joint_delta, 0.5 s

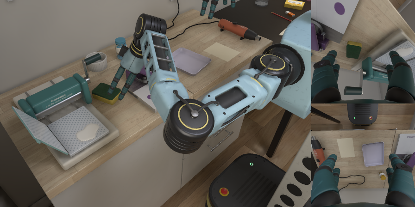R joints 147 7 -120 82 -31 86 147, 412 5 250, 0 0 -100, 0 100 0, 112, tips 19 -66 131, 19 66 131, -19 66 131, -19 -66 131. L joints 95 92 -78 123 -106 92 152, 437 438 133, 38 26 -89, -56 83 0, 112, tips 19 66 131, 19 -66 131, -19 -66 131, -19 66 131. Torso joints 596. Camera -148 798 668, 55 -47 -69, -67 -75 -3

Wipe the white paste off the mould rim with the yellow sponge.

L451429465421447434513477t500484501i500520502m500520502r500480502
